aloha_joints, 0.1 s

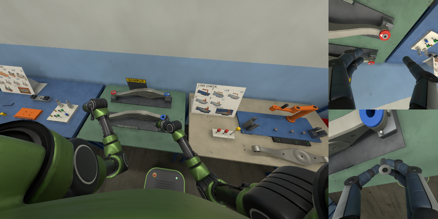R joints -34 -2 100 32 -53 129, 452 91 138, 21 17 -96, -27 -93 -23, 9, tips 0 -13 144, 12 13 146, -12 13 145. L joints 32 6 109 -44 -74 -100, 486 573 262, 38 33 -87, -30 93 22, 89, tips 0 54 145, 12 -53 147, -12 -52 146. Torso joints 813. Base. Camera 103 10 956, 54 7 -84, 13 -99 0
[0.558, 0.097, 1.897, -0.764, -1.297, -1.747, 0.71, 0.000, 0.054, 0.145, 0.012, -0.053, 0.147, -0.012, -0.052, 0.146, -0.594, -0.039, 1.745, 0.555, -0.920, 2.254, 0.07, 0.000, -0.013, 0.144, 0.012, 0.013, 0.146, -0.012, 0.013, 0.145, 0.813, 0.000, 0.000, 0.000]

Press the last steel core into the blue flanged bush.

[0.558, 0.098, 1.893, -0.764, -1.297, -1.746, 0.71, 0.000, 0.054, 0.145, 0.012, -0.053, 0.147, -0.012, -0.053, 0.146, -0.543, 0.071, 1.728, 0.493, -1.005, 2.351, 0.00, 0.000, -0.002, 0.139, 0.012, 0.002, 0.142, -0.012, 0.004, 0.141, 0.813, 0.000, 0.000, 0.000]
